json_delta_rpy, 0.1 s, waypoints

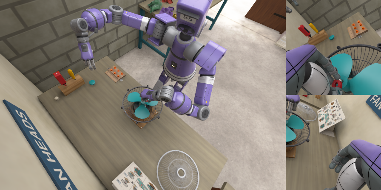R 517 -319 378, 0 0 -100, 50 86 0, 42, tips 15 18 124, 23 75 125, 6 75 125, -10 40 66. L 390 50 247, 1 -1 -100, -24 97 -1, 15, tips 15 -29 125, 24 -60 126, 6 -60 126, -10 -40 62. Base. Camera 757 287 1040, -41 -30 -86, -70 71 8

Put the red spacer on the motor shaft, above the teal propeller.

{"right": {"position": {"x": -0.7, "y": -0.3, "z": -1.3}, "rotation": {"roll": 0.2, "pitch": -0.3, "yaw": 0.1}, "thumb": {"thumb_x": 0.3, "thumb_y": -0.8, "thumb_z": 0.0}, "index": {"index_x": 0.0, "index_y": -0.1, "index_z": 0.0}, "middle": {"middle_x": 0.0, "middle_y": 0.3, "middle_z": -0.1}, "ring": {"ring_x": 0.0, "ring_y": 0.0, "ring_z": 0.1}}, "left": {"position": {"x": 5.4, "y": -22.7, "z": -10.0}, "rotation": {"roll": 0.0, "pitch": -0.7, "yaw": 0.1}, "grip": 0.01, "thumb": {"thumb_x": 0.2, "thumb_y": -5.6, "thumb_z": -1.3}, "index": {"index_x": -0.5, "index_y": 2.8, "index_z": -1.2}, "middle": {"middle_x": 0.0, "middle_y": 1.9, "middle_z": -1.5}, "ring": {"ring_x": 0.0, "ring_y": 0.0, "ring_z": 0.8}}, "base": {"forward": -0.2, "left": 0.0, "turn_left": 0.0}}
